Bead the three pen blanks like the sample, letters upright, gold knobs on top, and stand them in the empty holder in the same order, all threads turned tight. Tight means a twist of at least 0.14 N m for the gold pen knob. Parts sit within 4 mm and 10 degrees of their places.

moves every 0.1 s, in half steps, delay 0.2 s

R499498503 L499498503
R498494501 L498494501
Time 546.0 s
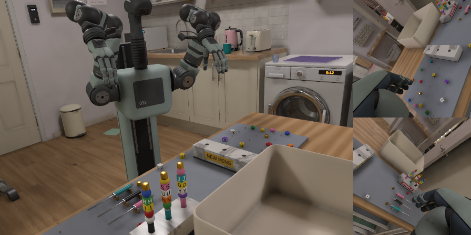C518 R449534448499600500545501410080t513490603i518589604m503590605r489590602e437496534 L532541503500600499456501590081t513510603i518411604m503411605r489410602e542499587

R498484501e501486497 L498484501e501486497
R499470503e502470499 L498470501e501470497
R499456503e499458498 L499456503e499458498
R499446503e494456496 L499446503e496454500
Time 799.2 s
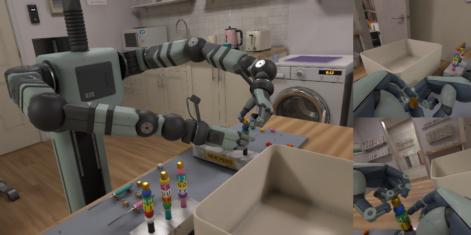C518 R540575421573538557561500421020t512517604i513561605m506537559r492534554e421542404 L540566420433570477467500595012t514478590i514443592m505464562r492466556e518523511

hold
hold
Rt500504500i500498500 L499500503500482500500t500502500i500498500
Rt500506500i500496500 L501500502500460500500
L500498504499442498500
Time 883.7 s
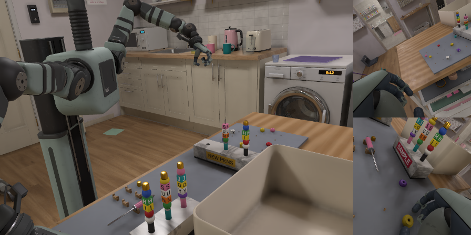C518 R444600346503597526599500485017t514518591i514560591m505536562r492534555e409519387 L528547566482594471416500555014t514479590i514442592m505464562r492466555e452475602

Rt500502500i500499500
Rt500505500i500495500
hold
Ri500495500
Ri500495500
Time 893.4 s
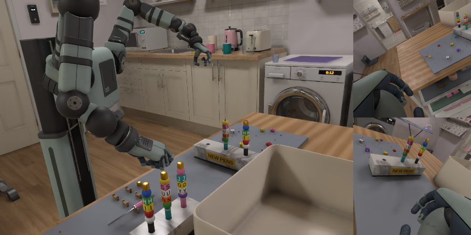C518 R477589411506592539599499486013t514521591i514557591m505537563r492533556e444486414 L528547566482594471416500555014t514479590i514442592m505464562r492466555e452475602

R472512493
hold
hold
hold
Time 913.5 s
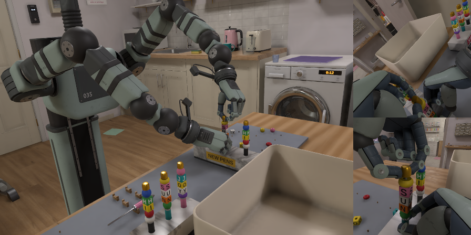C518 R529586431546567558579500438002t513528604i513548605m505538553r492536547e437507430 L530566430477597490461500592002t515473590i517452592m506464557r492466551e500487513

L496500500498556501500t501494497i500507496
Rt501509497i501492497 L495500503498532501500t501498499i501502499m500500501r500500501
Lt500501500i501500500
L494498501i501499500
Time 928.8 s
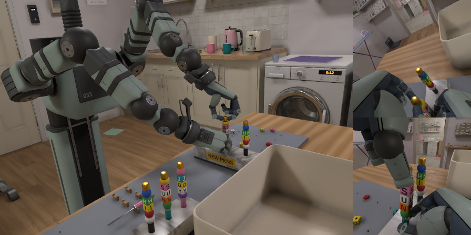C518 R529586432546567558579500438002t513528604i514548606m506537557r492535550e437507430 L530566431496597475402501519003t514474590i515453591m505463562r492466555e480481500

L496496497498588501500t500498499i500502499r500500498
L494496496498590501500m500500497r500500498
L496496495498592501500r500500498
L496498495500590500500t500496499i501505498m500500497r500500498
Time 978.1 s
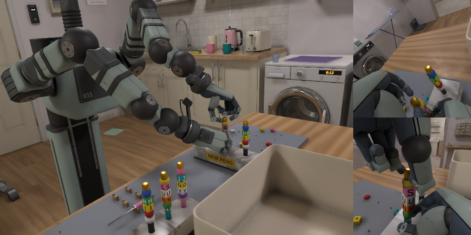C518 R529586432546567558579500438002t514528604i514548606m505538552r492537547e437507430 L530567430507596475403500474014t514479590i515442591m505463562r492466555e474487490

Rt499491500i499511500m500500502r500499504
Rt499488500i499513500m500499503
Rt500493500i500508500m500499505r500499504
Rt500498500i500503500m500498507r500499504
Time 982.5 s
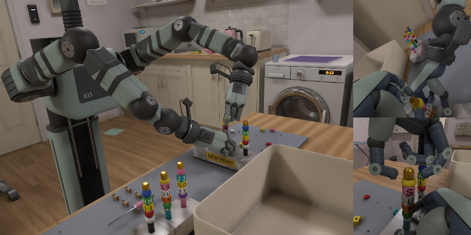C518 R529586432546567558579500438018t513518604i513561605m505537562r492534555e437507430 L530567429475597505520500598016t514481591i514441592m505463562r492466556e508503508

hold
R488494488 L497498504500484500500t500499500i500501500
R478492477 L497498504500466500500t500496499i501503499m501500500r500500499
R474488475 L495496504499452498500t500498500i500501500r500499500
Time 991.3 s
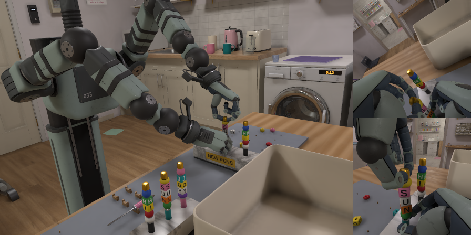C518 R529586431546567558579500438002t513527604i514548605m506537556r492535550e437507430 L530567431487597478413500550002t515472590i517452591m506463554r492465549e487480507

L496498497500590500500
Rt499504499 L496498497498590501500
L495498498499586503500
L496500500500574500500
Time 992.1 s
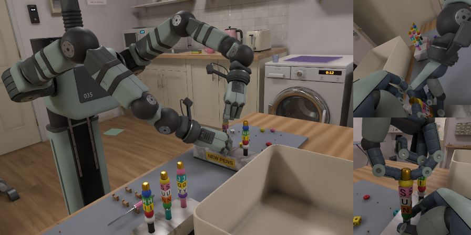C518 R529586432546567558579500438002t514528604i514547605m506537556r492535550e437507430 L529567430475597504515500599002t515472590i516452592m506462553r492464547e507501509

Lt500501500i500499500
Lt500501500i500499500
Lt500503501i500497500
Lt499508500i499491500m500501503r500501502
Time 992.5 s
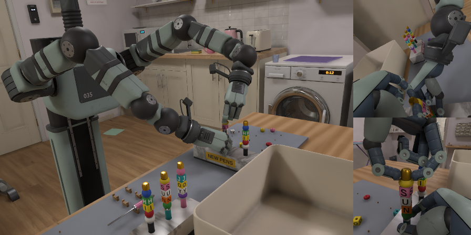C518 R529586432546567558579500438002t514528604i514547606m506537556r492535550e437507430 L529567431475597505519500598005t515473590i517450592m506462553r492465547e508502508

Lt499509501i498490499m500501506r500501504
L496498502t499505500i498493499m500501506r500502505
Li498497500m500500505r500501505
Lm500500504r500500505
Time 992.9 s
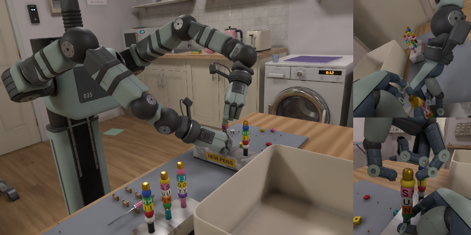C518 R529586432546567558579500438002t513528604i514547606m506537556r492535550e437507430 L529567430475597505519500598014t514480590i516443592m506463556r492466549e508503508

hold
hold
L496496500500496500500
L496494502500478500500
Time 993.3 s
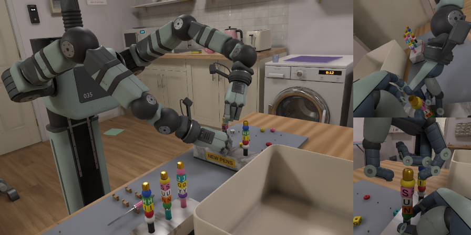C518 R529586432546567558579500438002t513528604i514547606m506537556r492535550e437507430 L529567431475597505519500598017t514481591i514440592m506463561r492466555e508502508

L496494502500454500500
L496494502500424500500
L499494503502402499500
L498496505501392497500e444434505
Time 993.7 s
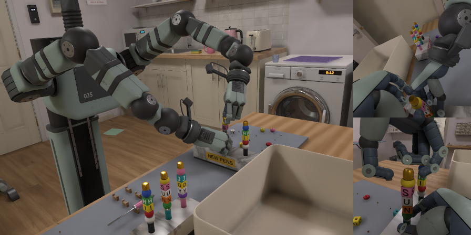C518 R529586432546567558579500438002t513528604i514547605m506537556r492535550e437507430 L529566430474596501503500600017t514481591i514440592m506463562r492466555e506497510

L498498505501390497500
L498500505501392497500
L497500504501392497500
L496500500501392497500
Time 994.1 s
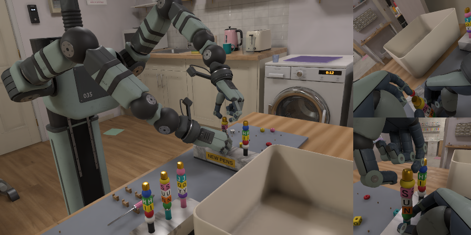C518 R529586432546567558579500438002t513528604i514547606m506537556r492535550e437507430 L530566431480596483433499574017t514481591i514440592m506463562r492466555e494482512

L493500499501394497500t500498500i500502500
L493502499502410499500t500499500
Rt498504499 L493504499500434500500t501495499i501504499m500500499r500500499
Rt499505498i501495498 L496504500500464500500t500498500i500502500m500500501r500500501
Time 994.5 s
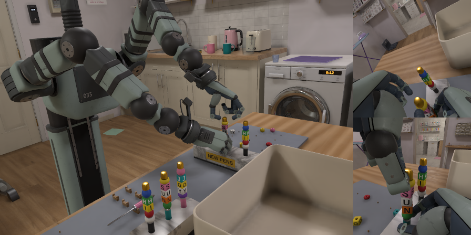C518 R529586432546567559579500438002t513528604i514547606m506537556r492535550e437507430 L530566431499597474400500505017t514481591i514440592m506463562r492466555e479481498

Rt499507498i501494498m500500499r500501499 Lt500498499i500503499m499500500r500500499
Rt499508498i501493498 Lt500501500i500500501m500500501r500500501
Ri501492497m500500498r500501498 Lt500501500i500502500
Rt499509497i501491496m500500498 Lt500500501i500499500
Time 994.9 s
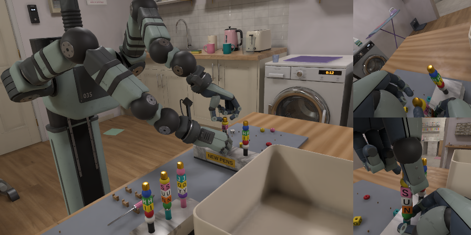C518 R529586432546567559579500438001t513528604i514547605m506537556r492535550e437507430 L530567431507597475403500474012t514478590i514443591m505464562r492466555e474486490

Rt500508497i501492497r500500498 L496500497
Rt500509497i501492497m500501498 L495498494t500499500i500502500
Lt500496500i500505501
Rr500501499 Lt500495500
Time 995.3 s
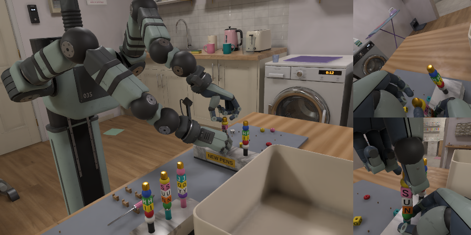C518 R529586432546567559579500438001t513528604i514547605m506537554r492536548e437507430 L530567431507597475403500474012t514478591i514443591m506463562r492466556e474486490

Li501505500
Li501506500
Lt500503500i501506500
Li500505500
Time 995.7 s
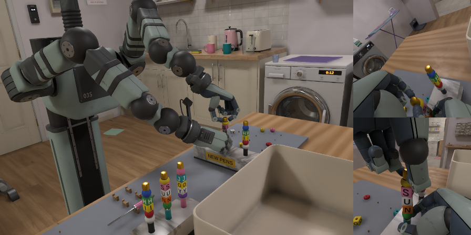C518 R529586432546567559579500438001t513529604i514547605m506538553r492536547e437507430 L530567430507597475403500474006t514474591i515448592m506463562r492466556e474487490

Lt501499498i500502498
Lt501494497i501504496m500500498r500500498
Lt501491496i501506495m500500497
Li502507496r500500497
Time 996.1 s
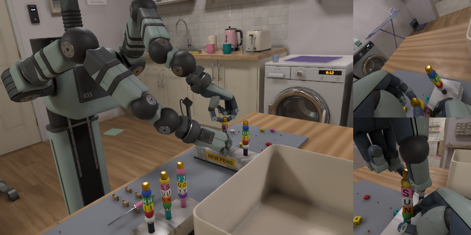C518 R529586432546567558579500438001t513529604i514547605m506538553r492537546e437507430 L530567431507597475403500474005t514476590i515453592m506463562r492466556e474487490

Lt501492497i502508496m500500497
L496498502500504500500i502509496m500500497r500500498
L498498501500520500500t501491497r500500498
L497498499500542500500i500510495m500500497r500500498
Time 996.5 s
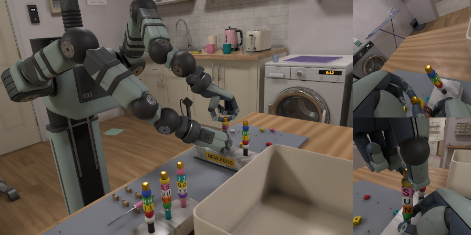C518 R529586432546567558579500438001t513529604i514547605m506538553r492537546e437507430 L530567430507597475403500475003t515474590i517453591m506463559r492466553e474487490

L500498500500566500500i499510494r500500498
L500498500500582500500t501491496m500500497r500500498
Rt499505498i500494498 L499498498498588501500r500500498
Rt499506498r500499501 L499498498499588503500t502492497i496508495m500500498r500499498
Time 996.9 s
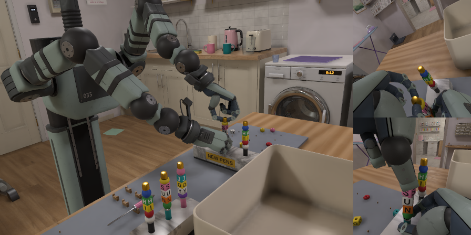C518 R529586432546567558579500438001t513529604i514547605m506538553r492537546e437507430 L530567430497597475401500511002t514473590i521454592m506463556r492466550e478482496

Rt499504499i500497499m500500501 L498498496498588501500t503496499i495505496m500499498r500499498
Rt499503499m500499502r500499502 L498498496498590501500
Rt500505499i501496499m500499503r500499502 L496498497500590500500t503495498r500499499
Rt500504499i501497499 L497498499500590500500t502493497i500507496
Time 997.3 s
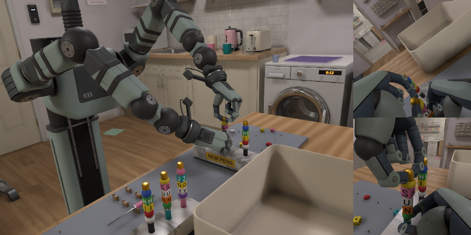C518 R529586432546567558579500438002t513528604i514547605m506538553r492536547e437507430 L530567430482597481427500569003t514474590i518453592m506463553r492465548e491481509

Rt500505499i501496499 L496498497500590500500t501492496r500499499
Rt499504499i500497499r500500501 L496498497498588501500t500495498i500504498
Rm500500501 L495500498498574501500t500494497i501505497
Rr500500501 L496500500500556500500t500495498i501505498
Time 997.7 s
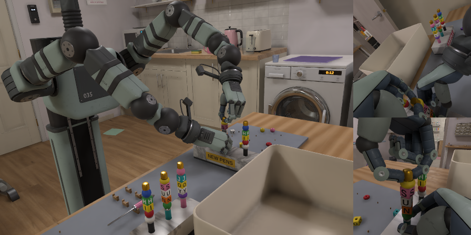C518 R529586432546567558579500438001t513528604i514547605m506537556r492535549e437507430 L529567430475597496485500599004t516474591i516453592m506462552r492464547e502491512

Rt499505499i501496499 L494500501500530500500t500498499i500502499
Rt499504499i501497499 L496500502500510500500t500501500i500499500
hold
Ri500497499 Lt500501500i500499500
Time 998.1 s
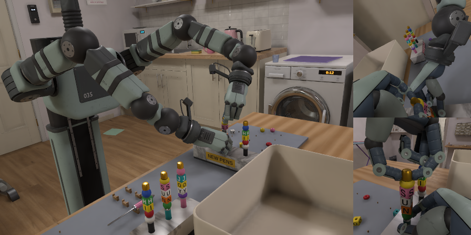C518 R529586432546567558579500438002t513528604i514547605m506537556r492535550e437507430 L529567430475597505519500598004t517474591i515453592m506462552r492464547e508502508

L496498500t500501500i500499500
Lt500503500i500497500
Lt499507500i499491499m500501503r500501503
Lt498508501i499489500m500500505r500501504
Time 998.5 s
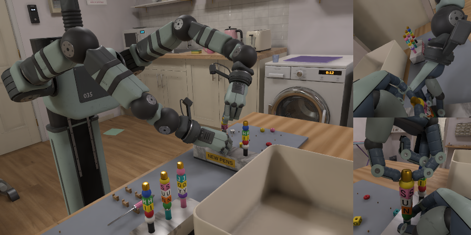C518 R529586432546567558579500438002t513528604i514547605m506537556r492535550e437507430 L529567430475597505519500598006t517476591i515451592m506462552r492464547e508503508

Lt498505500m500500505r500501505
Lt498501500i499496500m500500505r500501505
Lt499498499m500500505r500501504
Lm500501504r500501503
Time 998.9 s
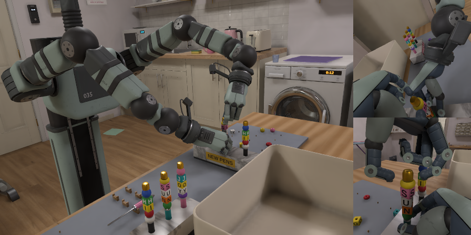C518 R529586432546567558579500438002t513528604i513547605m506537556r492535550e437507430 L529567430475597505519500598019t515483591i514441592m506463557r492465551e508503508

hold
L496496500500496500500r500500501
L496494502500478500500r500500501
L496494502500454500500
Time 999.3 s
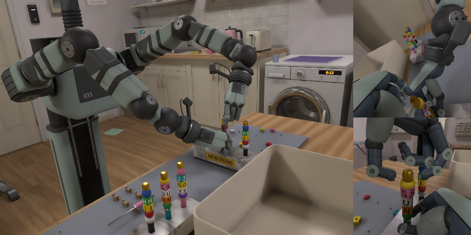C518 R529586432546567558579500438002t513528604i513547605m506537556r492535550e437507430 L529567430475597505519500598017t514481590i514441591m506464562r492466555e508503508

L496494502502424499500
L499496503502402499500
L500498504501392497500
L498498505501390497500
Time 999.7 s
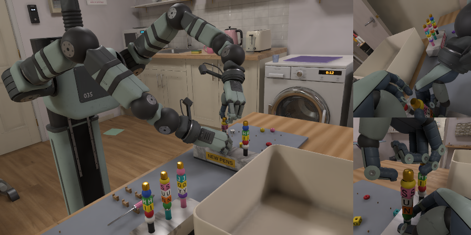C518 R529586432546567558579500438002t513528604i514547605m506537556r492535550e437507430 L529566430474596494477500597016t514481590i514440591m506464562r492466555e503493511

L497498504501390497500
L497498504501392497500
L495500503501392497500
L494500501501394497500t500499500i500502500
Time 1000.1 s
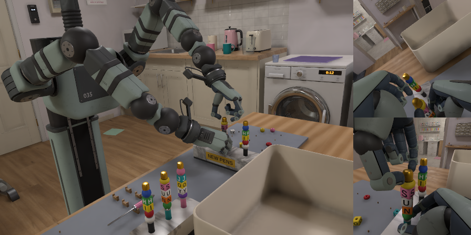C518 R529586432546567558579500438002t513528604i513547605m506537556r492535550e437507430 L530566430486597478414499551016t514481590i514440591m506464562r492466555e489480509

L493504499500410500500i500501500
Rt500505499i501496499 L493506499500434500500t500496499i501504499r500500499
Rt500506498i501495498 L496504500502464499500t500497500i500502500r500500501
Ri501494498m500500499r500500499 Li501503499r500500499
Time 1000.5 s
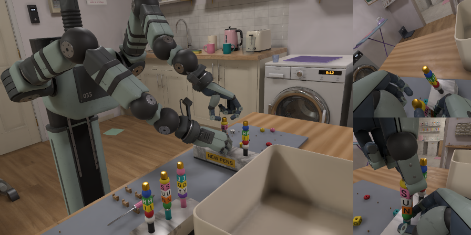C518 R529586432546567559579500438002t513528604i513547605m506537556r492535550e437507430 L530566431504596474401500484015t514480590i514442591m506464562r492466555e476484494

Rt499508498i501493498m500500498 Lt500501501i500500501r500500501
Rt499508497i501493497r500501498 Lt500499500i500502500r500500499
Rt499509497i501492497m500500498 Lt500500501i500501501r500500501
Rt500508497i501493497m500501498r500501498 Lt500496500i500504500
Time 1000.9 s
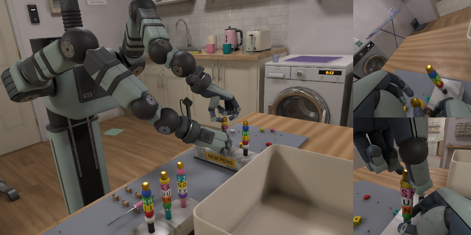C518 R529586432546567558579500438001t513528604i514547605m506537555r492535549e437507430 L530567431507597475403500474012t514478590i515444591m506464562r492466555e473487489

Rt500509497i501492497 L497498499t500496500i500505500
Lt500495500
L496498502500504500500i500505500
L498498501498522501500t500502500i501505500r500500499
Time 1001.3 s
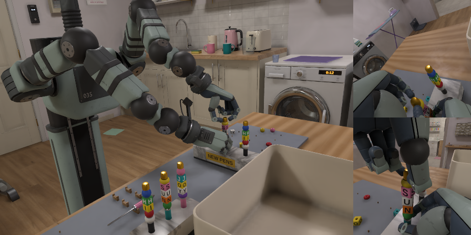C518 R529586432546567559579500438001t513529604i514547605m506538553r492536547e437507430 L530567430507597475403500474007t514475591i515448592m506464562r492466556e473487489

L500496500498542501500i501505500
L500498500500564500500t500500499i500501499
L500498500500582500500t501495497i501504497m500500499r500500498
L497498499498588501500t501494497m500500497r500500497
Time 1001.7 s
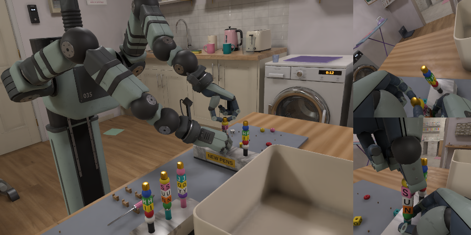C518 R529586432546567559579500438001t513529604i514547605m506538553r492536547e437507430 L530567430501597474400500496005t514476591i516453592m506464562r492466555e476484493

L497498499498588501500t500496498
L498496496498588501500m500500497r500500498
L498496496500590500500t500497499m500500497r500500498
L496498497500590500500t501494498i501506497r500500498
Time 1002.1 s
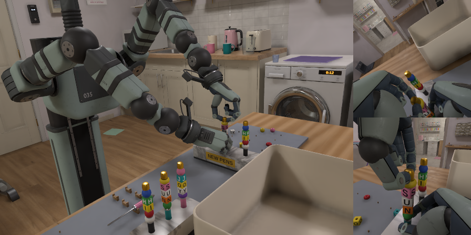C518 R529586432546567558579500438001t513529604i514547605m506538553r492536547e437507430 L530567430486597479417500556003t515474590i516452591m506464559r492466553e487480506

L494496496498590501500i501507497m500500497r500500498
L494496496499590503500r500500498
L494498496500588500500t500494498m500500497r500500498
L495498498500574500500i501507496r500499498
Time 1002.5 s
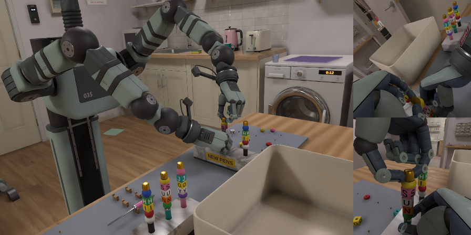C518 R529586432546567558579500438001t513529604i514547605m506538553r492536547e437507430 L529567430475597492469500595003t515473590i516453592m506464556r492466550e499487512

L495500498500556500500t500495498i501505497
L494500501500532500500t500498499i500502499m500500501r500500501
Lt500501500i500499500
hold
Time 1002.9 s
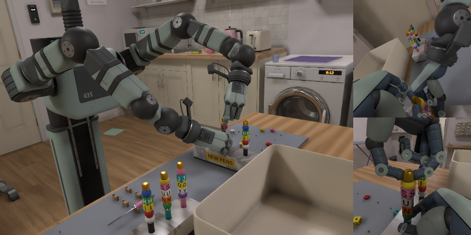C518 R529586432546567558579500438001t513528604i514546605m506538553r492536547e437507430 L529567430475597505518500598003t515473590i516453592m506464554r492465548e507501508

Lt500501500i500499500
Lt500502500i500499500
Lt500504500i500497500
Lt500507500i499491499m500500502r500500502
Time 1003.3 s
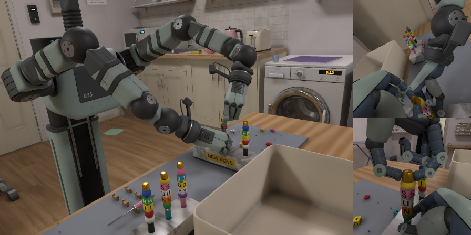C518 R529586432546567558579500438001t513528604i514546605m506538553r492536547e437507430 L529567430475597505519500598005t514475590i516451592m506464555r492466550e508502508

Lt499507500i498489499m500500505r500500504
Lt500504500m500500505r500500504
Lt500501500i499496500m500500505r500500504
Lt500499500
